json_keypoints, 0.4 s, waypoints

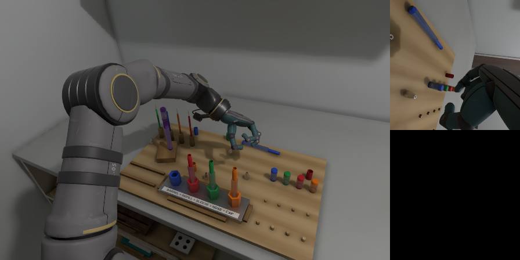R 520 -75 908, -49 -46 -74, 72 -70 -4, 13, tips 14 21 90, 14 57 92, 5 37 62. Base. Camera 23 -215 1354, 69 42 -59, 46 -89 -9
{"arm": {"points": [578.7, -19.8, 996.7, 507.7, -63.6, 908.9, 531.4, -86.6, 907.5], "thumb": [13.9, 21.3, 90.3], "index": [14.4, 57.2, 91.5], "middle": [5.2, 36.7, 62.0]}, "base": [0.0, 0.0, 0.000]}

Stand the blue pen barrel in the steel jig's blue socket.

{"arm": {"points": [615.6, -55.8, 999.1, 581.8, -71.2, 883.9, 612.2, -83.3, 881.2], "thumb": [13.8, 21.2, 90.3], "index": [14.2, 56.6, 91.5], "middle": [5.2, 36.4, 61.3]}}
